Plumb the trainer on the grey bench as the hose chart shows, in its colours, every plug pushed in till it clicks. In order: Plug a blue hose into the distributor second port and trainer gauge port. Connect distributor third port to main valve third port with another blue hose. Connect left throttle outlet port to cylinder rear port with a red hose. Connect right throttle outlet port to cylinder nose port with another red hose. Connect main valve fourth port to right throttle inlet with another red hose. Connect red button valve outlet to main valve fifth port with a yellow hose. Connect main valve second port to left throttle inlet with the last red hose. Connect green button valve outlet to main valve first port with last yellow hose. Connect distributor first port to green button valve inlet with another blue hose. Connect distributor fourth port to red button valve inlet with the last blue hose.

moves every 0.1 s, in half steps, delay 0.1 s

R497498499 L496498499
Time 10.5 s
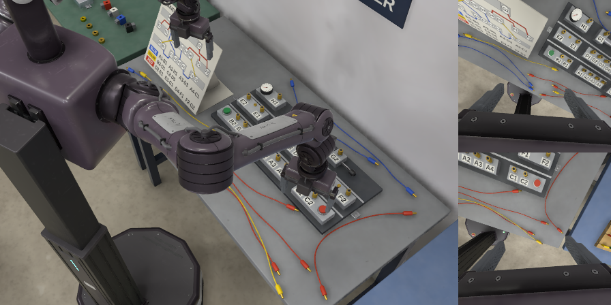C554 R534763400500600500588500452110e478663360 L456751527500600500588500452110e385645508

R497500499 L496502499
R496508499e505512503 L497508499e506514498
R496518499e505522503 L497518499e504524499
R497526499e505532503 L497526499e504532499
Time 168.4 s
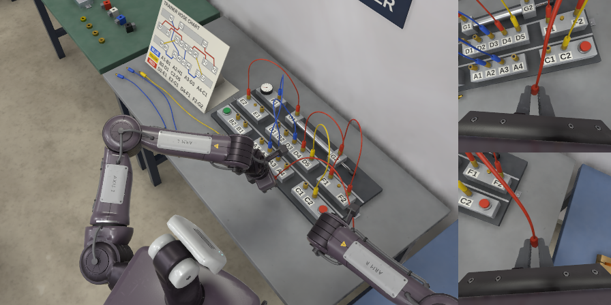C554 R569802386538586535585483450012e584720307 L518805441536588531537517409012e421727424

R570506521532518494500e528588457 L571490460500482468500e534516502
R567510518530518495500e520584458 L564490463501484470500e536518501
R560510516526516496500e512574458 L556490465501486472500e535516499
R550510513522512495500e505560465 L545492471501488477500e533514498
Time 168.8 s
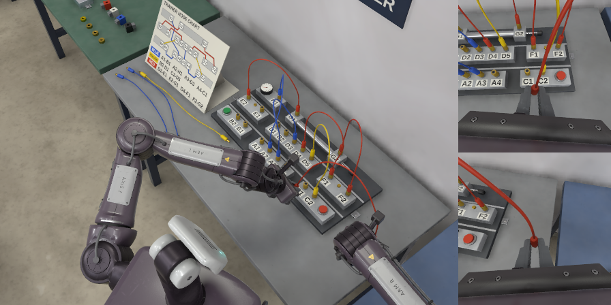C554 R585804391546575547576493436012e590738297 L535803433551578537552507415012e429730424

R539508510517510494500e499542471 L535494478501492483500
R520502504510506497500 L517496488501496489500
R503498501
hold
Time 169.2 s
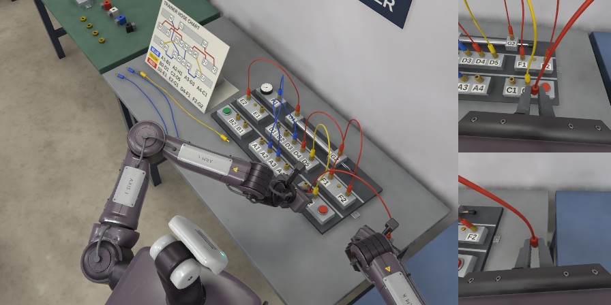C554 R594806393552567552571500430012e590748291 L543802428558571541558500419012e434732423

L497498499
hold
hold
hold
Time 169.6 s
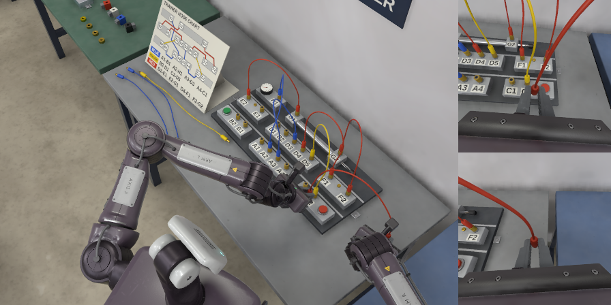C554 R594806394552567552571500430012e590747291 L543802428558570541558499418012e434732423

R496496499
R496496499502500499500
R496498499
hold
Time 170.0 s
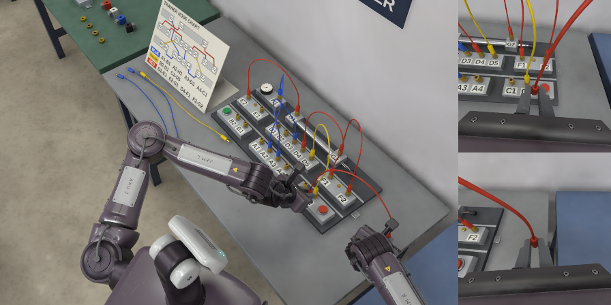C554 R594806394552567553571500430012e590748291 L543802428558570541558500418012e434732423

hold
B501501499
B502505498
B503511496
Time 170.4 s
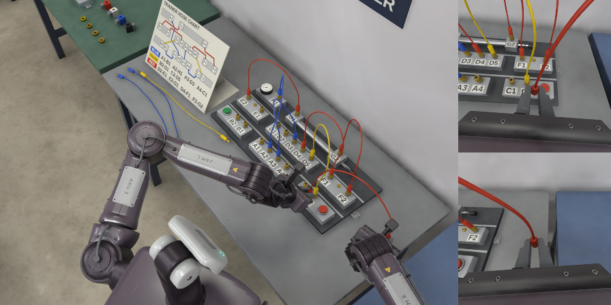C554 R594806394552567553571500430012e590748290 L543802428558570541558500418012e434732423

B505517493
B507523491
B509529489
B511534487
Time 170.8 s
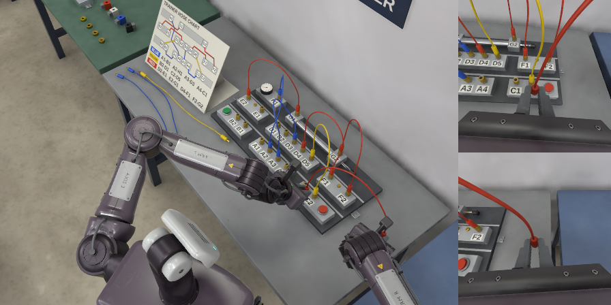C554 R590806396553567552570500428012e584747293 L540802431559570540556500417012e431732429

B512538485
B514542483
B515547481
B517551479
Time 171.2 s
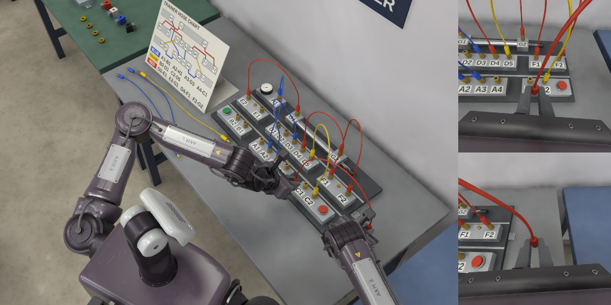C554 R581806402556567549566500425012e571747299 L532802439561570537552500415012e423732441

B518555478
B519558477
B520561476
B522564475
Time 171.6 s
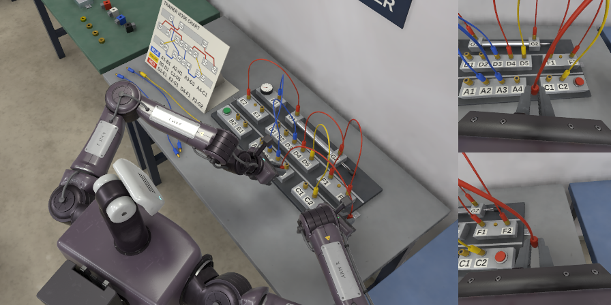C554 R568806410559567546561500421012e551747309 L522802451563570533547500412012e414732461

B522566473
B522567473
B523568473
B524568473
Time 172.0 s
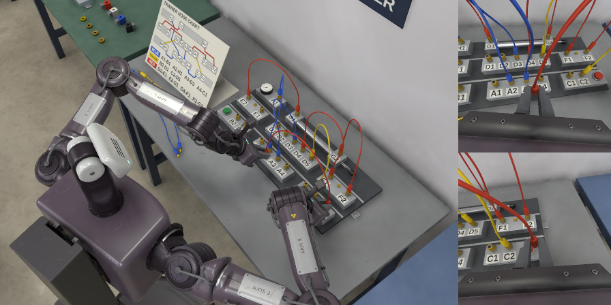C554 R554806423562567541555500416012e528748322 L511802467566570528539500408012e404732485

B523569472
B523569472
B523568472
L496498499 B523567473
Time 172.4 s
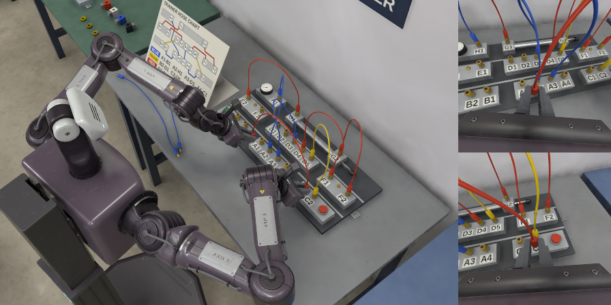C554 R541806435565567536548500412012e506748339 L502802482567570523532500405012e395732511

B521565474
B521562475
B520560476
B519557477
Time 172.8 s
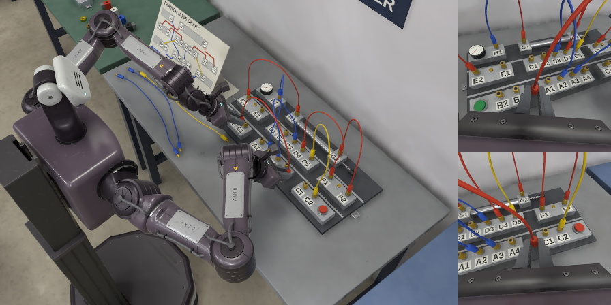C554 R527806451568567530540500408012e486748356 L492802501569570516524499403012e390732537

B517554479
B516550480
B515545482
B514541483
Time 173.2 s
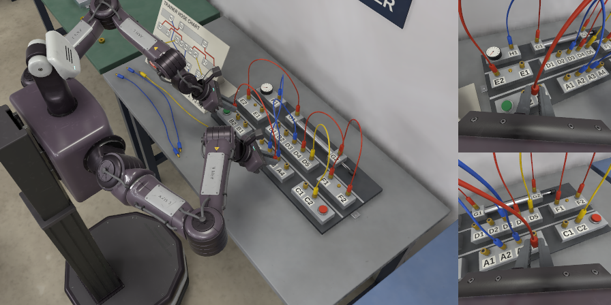C554 R518806463570567525534500406012e470748371 L486802516570570512517499401012e386732558

B512536485
B510531487
B508526490
B506521492
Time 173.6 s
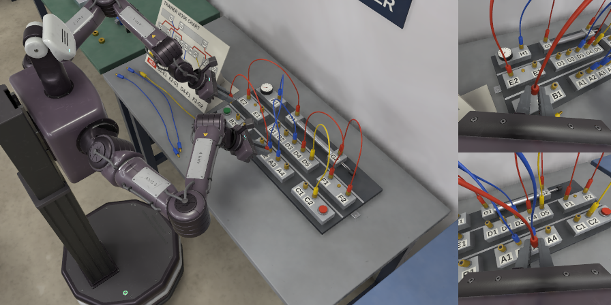C554 R512806472571567522529500404012e460748382 L483802526571570508512499401012e385732573

B505515494
B503509496
hold
hold
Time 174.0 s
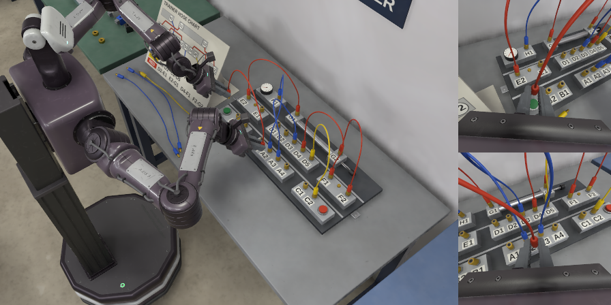C554 R509806476572567520527500404012e456748387 L482802531571570507510499401012e385732580

hold
hold
hold
hold
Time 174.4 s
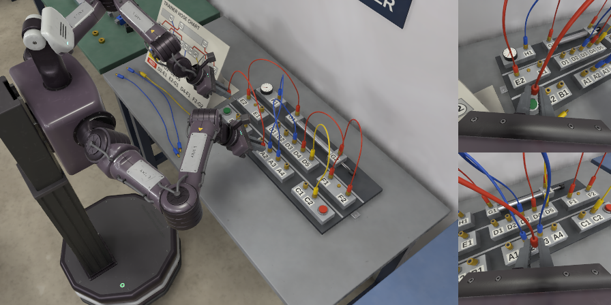C554 R510806475571567521527500404012e456748387 L482802530571570507510500401012e385732579

hold
hold
hold
R498496526 L521502500
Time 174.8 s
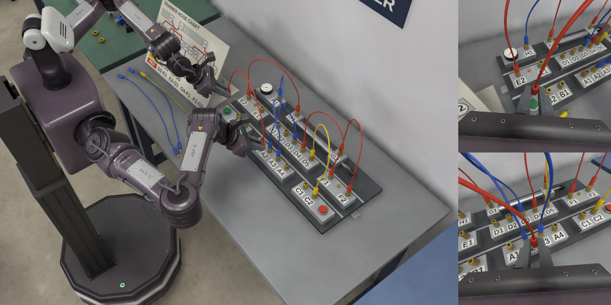C554 R510806476572567520527500404012e456748387 L482802531571570507511500401012e385732580

R497496556e543464562 L546504500
R503502575 L562508497
R513508580 L568508490
R536506570500498500500 L573506491
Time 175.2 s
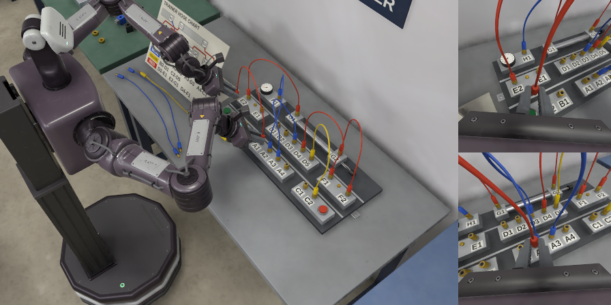C554 R510807486571567520527500404012e464741399 L491804530571571507511500401012e390735575

R556504557e526506553 L572506496502500499500e540516449
R566504542 L561512499e535516453
R566506529 L543518503
R555506520 L525522505
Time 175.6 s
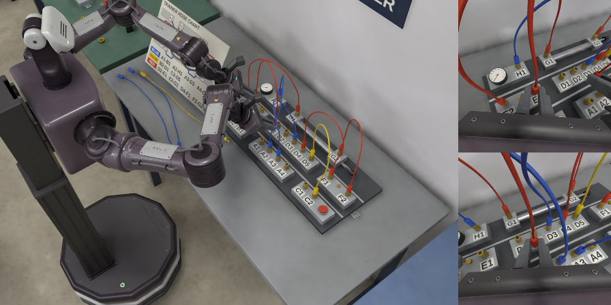C554 R522809499571567521528500404012e470740412 L507806529570571508511500401012e398738565

R538508515 L514520504
R521506506 L504512501
L498502501
L496498499
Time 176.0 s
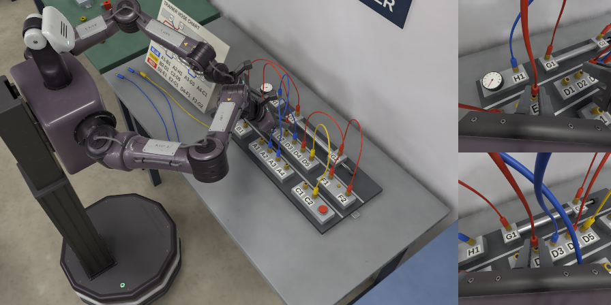C554 R531811502571567521528500404012e471741416 L511811530570571508511500401012e400742563

hold
hold
hold
L496498501
L494498502
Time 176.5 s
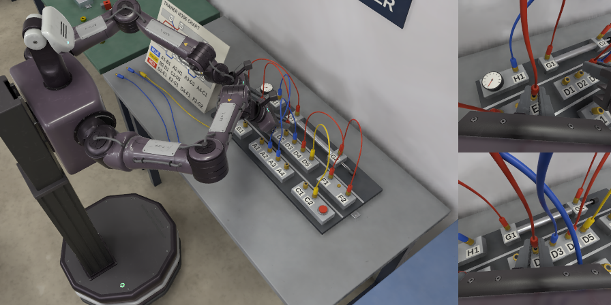C554 R531811502571567521528500404012e471741416 L511811529571570508511500401012e400742563

R496496501
hold
hold
hold
hold
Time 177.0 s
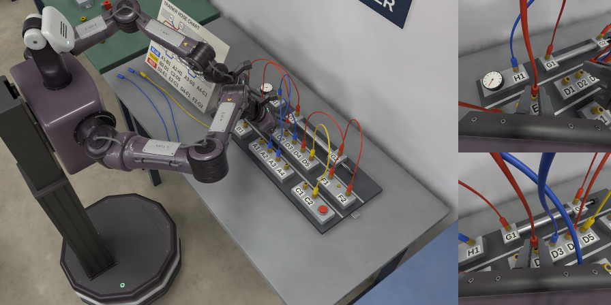C554 R531811502571567521528500404012e471741416 L511811530571570508511500401012e400742563

R496504499 L497504499
R496510499499502498500 L497510499499498498500
R496514499 L497514499
R496514501 L496514499
R497514499 L496514501
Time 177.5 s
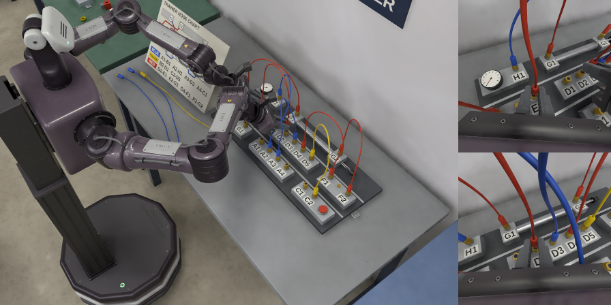C554 R531813502572567520527500404012e472742416 L511813529571570508511500401012e400743563

R497514499 L496514501
R497518499 L496522499499500503500
R497522499 L496532499
L494540500500502506500e507512489
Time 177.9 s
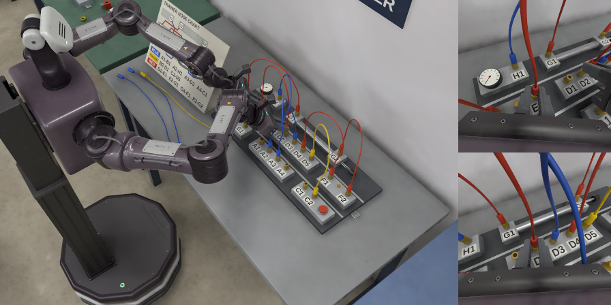C554 R531814502573565521527500404012e472743417 L511815529572569508512500401012e400745563

L493542498499502509500
L491550499
R498516501 L491556499500502513500
R496520501e502500508 L491554499
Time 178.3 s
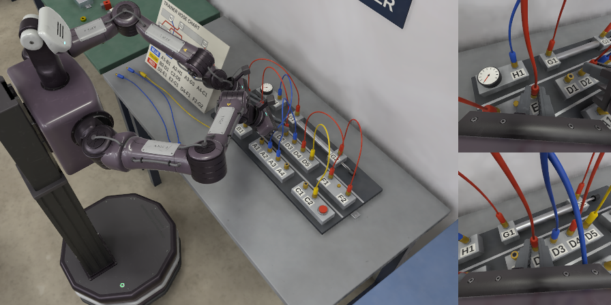C554 R531815502573565521527500404012e472744417 L511816529573568508512499401012e401745563

R496526499498498507500e502500506 L491546499
R496536499e504508505 L493534498499502511500
R494546500497498509500e503516503 L496520499
R493552498495498512500e506522504 L496510499499502509500
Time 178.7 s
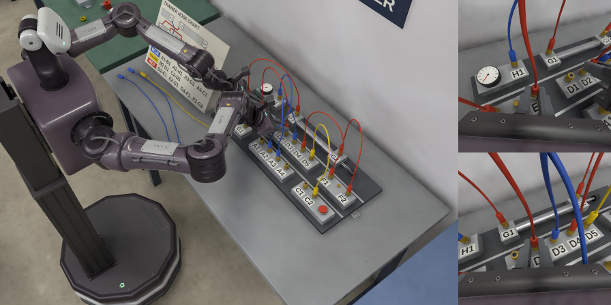C554 R531816502574564521527500404012e472743417 L511817529573568508512499401012e401746563

R491558499e506526504 L497504499500500506500
R491552497 L497502499
R491552497
hold
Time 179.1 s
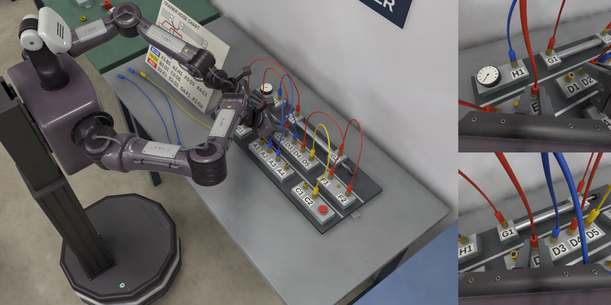C554 R531817502574564521526500404012e472746417 L511817529571570508512500401012e401746562

hold
R493534498498498507500 L497500499498500501500
R496518499501500502500 L497498499500500500500
R496506499498500501500 L496496501
R496496501499500503500 L496494501
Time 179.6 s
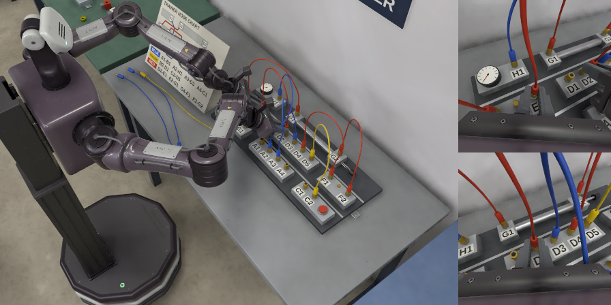C554 R531817502575563521526500403012e472746416 L511817529571570508512500401012e401745562

R496494501 L496492501
hold
hold
hold
hold
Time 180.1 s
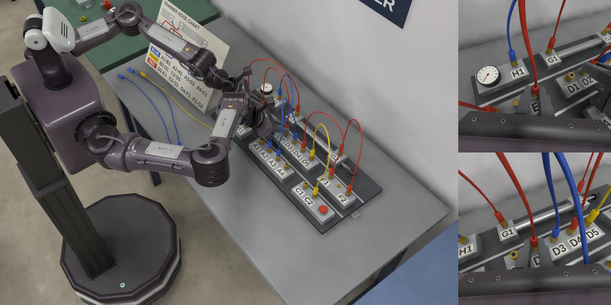C554 R531817502574564520526500403012e472746416 L511817529571570508512500401012e401745563

R496494499501500497514 L496492501499500498514
hold
hold
hold
hold
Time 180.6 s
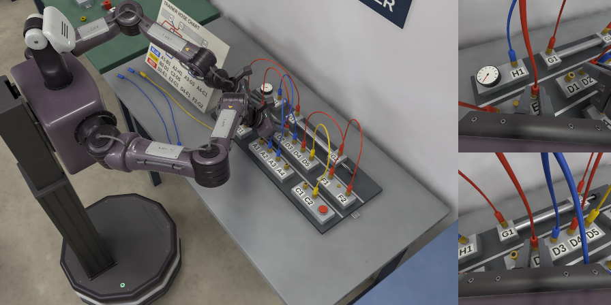C554 R531817502574564520526500403012e472746416 L511817529570570508511500401012e401745563

hold
hold
hold
R487500498 L485498499
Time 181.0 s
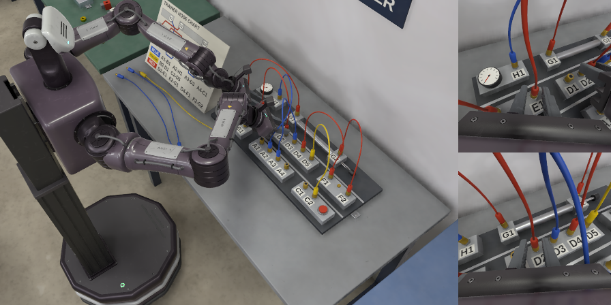C554 R531816502575563521526501403026e472746415 L511816529571570508512500401026e400744563

R465496495 L461484496
R446492490496496501500e498494494 L440474496
R436494489486488502500e497488497 L427476496
R437496489478482505500 L425484497501500502500
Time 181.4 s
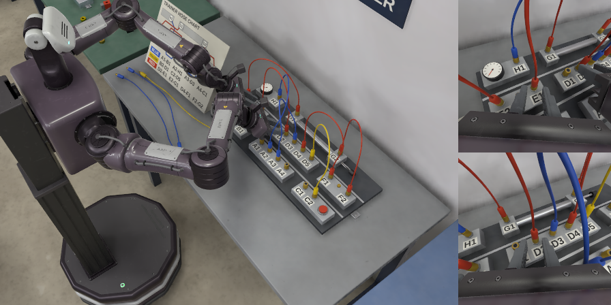C554 R526816501574564521526500404026e471745414 L506814529571570508512500401026e397741568

R444500489475480506500 L430490499503502510500e478478522
R449500491474478504500 L432498503505506515500e480476517
R449502491472476505500 L430498504504508520500e482478514
R449500491472476505500 L428500504506510523500
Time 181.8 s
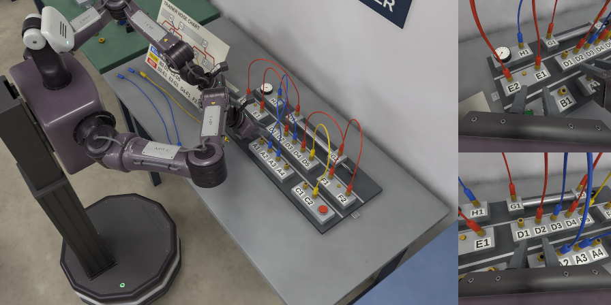C554 R512815498569570520542484410026e471743414 L489811529567573508509502400026e391736574

R451498493472476505500 L427500509506510523500
R454498494472476505500 L428502511506510523500
R456498493472476505500e502482520 L427504513507510523500
R458498493472476505500e499466530 L426506518507508523500
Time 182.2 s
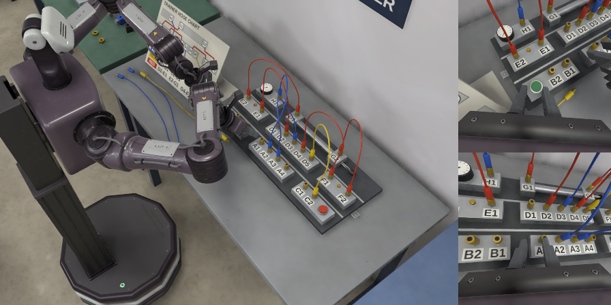C554 R502815497563576517558469425026e471740416 L473811530554584507501507400026e387732578

R460498492472478505500e496452533 L427506522506508523500
R462496493472478505500e495454535 L428508525506510523500
R460496494473476507500e492456532 L427508528506510523500
R462496493473476507500e490458533 L428508532506510523500
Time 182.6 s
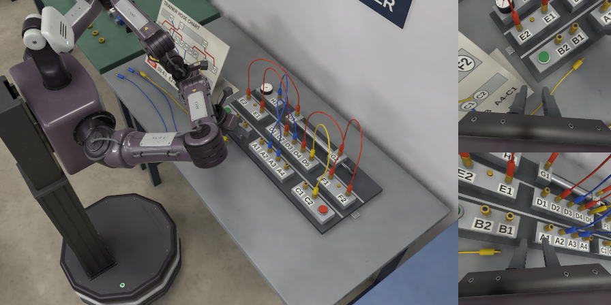C554 R494815495557581511571457445026e470732422 L458813535540591508492512401026e381730581

R466496492472476505500e489456537 L431508535507510523500e477486512
R466496492472476505500e487458538 L433508539507508523500e476470504
R468492493472476505500e486466536 L433508541506508523500e475470502
R468492493472478505500e483462539 L436508542506510523500e476476504
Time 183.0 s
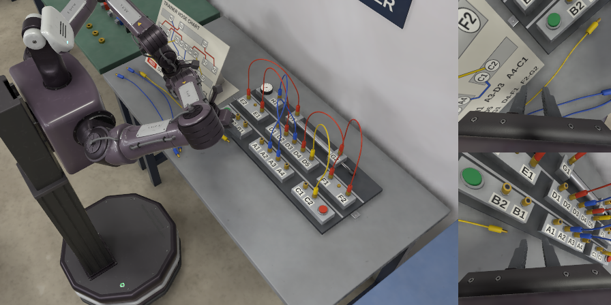C554 R486815493552585503582451469026e467722429 L443815543524597510483515403026e375725584

R471492495472478505500e481464540 L438506543506510523500e479472499
R471488495474476504500e480466536 L441506544507508523500e482476497
R470486493472476505500e474462538 L443504546507510523500e485486501
R472486492473476507500e469458540 L445504545506510523500e487486498
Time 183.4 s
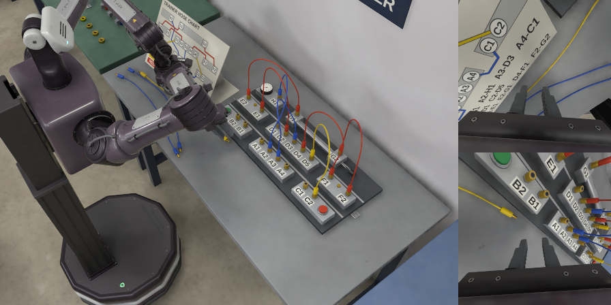C554 R481813492550587495586450491026e463714437 L431816551510599513474515404026e370720584

R475484493473476507500e464458539 L445504545506508523500e491474490
R475480495472476505500e470466537 L449502544507510523500e496478487
R479476499474476504500e474474536 L451500543507510523500e499488492
R485482505474476504500e466472543 L453502543506508523500e503490491
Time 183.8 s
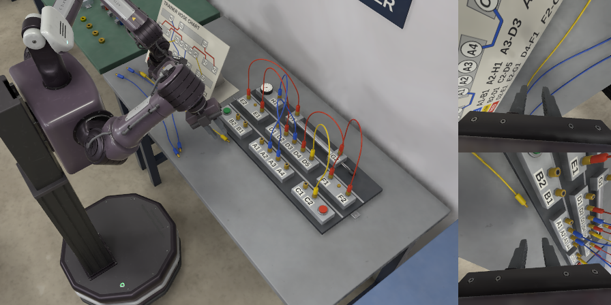C554 R475809491548587485587456521026e456705445 L418817562492598518463514408026e367715583

R495492516472478505500e464480558 L457502541507508523500e506482481
R499502523472478505500e477498564 L458502539507510521500e511480475
R502512527473476507500e487510565 L460500538507510523500
R504520524473476507500 L462500538507510523500
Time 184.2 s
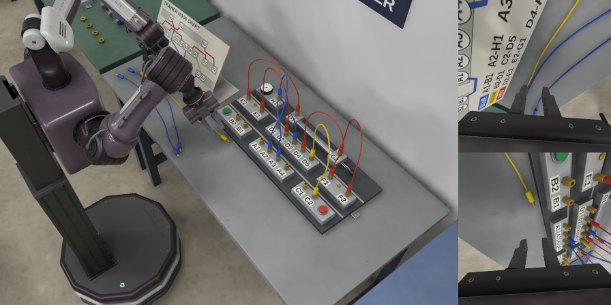C554 R473807494548584475583466544026e449701456 L409818572477594524455511411026e367711580

R506524523474476504500 L463502535506510523500
R505526522474476504500 L464504533506510523500e524502484
R504528520474476504500 L466504532507510523500e531494471
R503528516474476504500 L468504531507508521500e533494466
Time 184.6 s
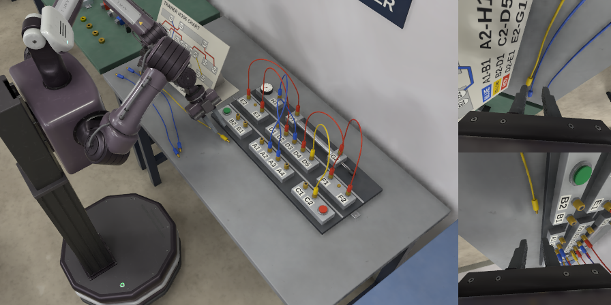C554 R475813500549580467574481564026e447705470 L401819580463588530447506416026e371711577

R502528512476478504500 L471506528506508519500
R501528510480482504500 L475510525506508517500
R502532508486486502500 L478518522504506513500
R501528504492492501500 L484518516502502508500
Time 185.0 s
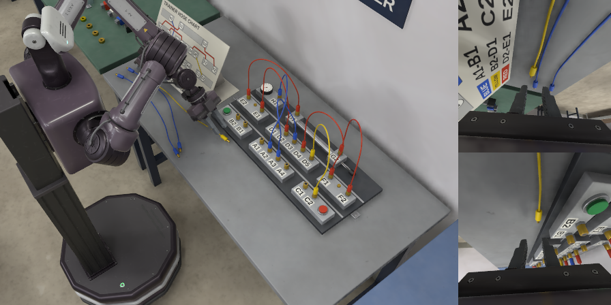C554 R475818503552576461564495577026e443711481 L395820586453581536441502419026e377711572

L491508505
hold
R499498496 L499498496
hold
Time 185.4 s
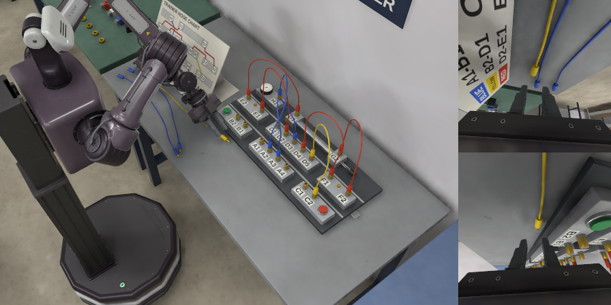C554 R476823504554574460560500580026e443714484 L392823589450578538440500420026e379713573

hold
hold
R501500497 L501500496
hold
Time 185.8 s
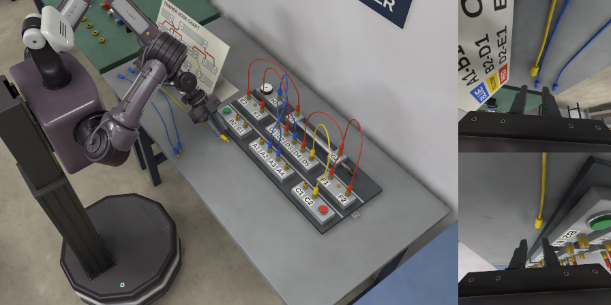C554 R476823504554574460560500580026e443714484 L393823589450578538440500420026e379713573

hold
hold
R499516496500502500500 L497514499500502500500
R499532496498502501500 L497532499
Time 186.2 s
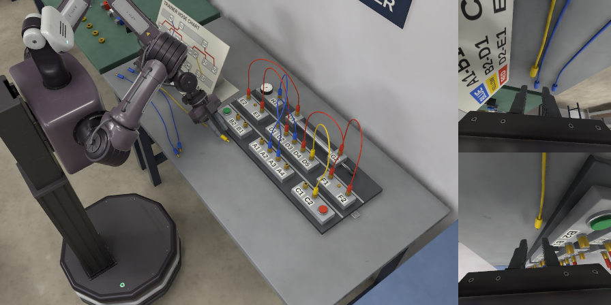C554 R476823504554574460560500580026e443714484 L393823589450578538440500420026e379713572

R499536498 L500536500
R497528499 L500532500e514532512
R491514490 L497526497e512530511
R484502484 L497520497e511524507
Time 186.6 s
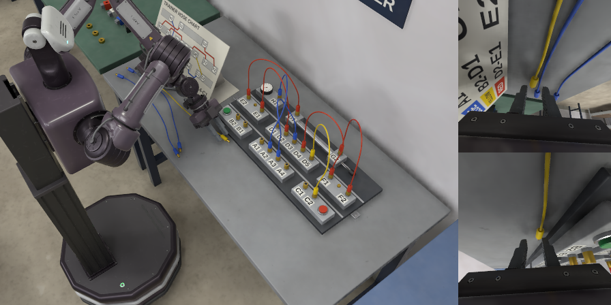C554 R476829504553574459561501579026e445720487 L393830589450578538440500420026e382719574

R483500480 L499510498
R484500484
R491496490e497494499 L499500498
R499492496e496492499
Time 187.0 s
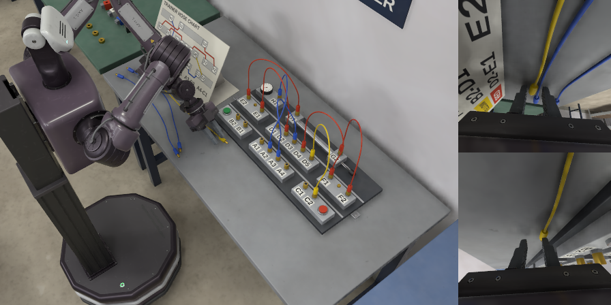C554 R473830500553574459561500579026e445719487 L392833589450578538440500420026e383721575

R512490511
R521496520
R515504514 L499498498
R503508503
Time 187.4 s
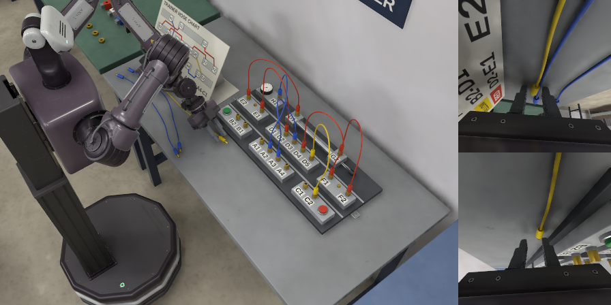C554 R474829502553574459561500579026e444718487 L392834589450578538440500420026e383721575

R491506490
R484500482
R480498477
R482498478
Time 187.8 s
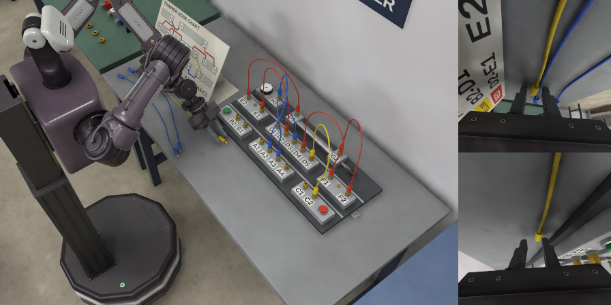C554 R474830502553574459561501579026e445719487 L393833589450578538440500420026e383721575

R487494487
R497492499
R515492514
R527498525
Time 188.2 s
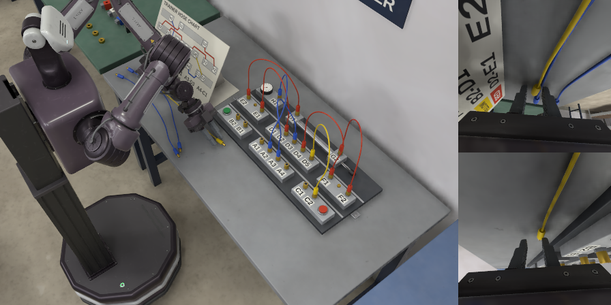C554 R472830499553574459561500580026e445718486 L393833589450578538440500420026e383721575

R519506519
R506514506
R500518500
R499518498
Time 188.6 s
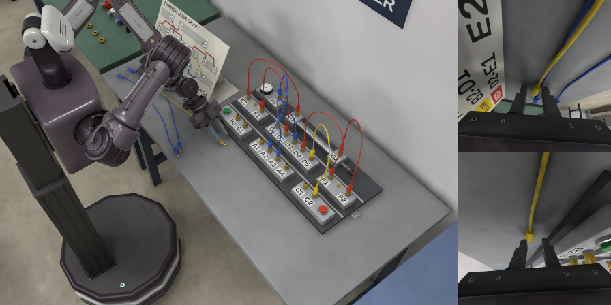C554 R476830503553574459561501579026e445720488 L393834589450578538440500420026e383721575

R502516499502500499474 L499498498500500500474
hold
hold
hold
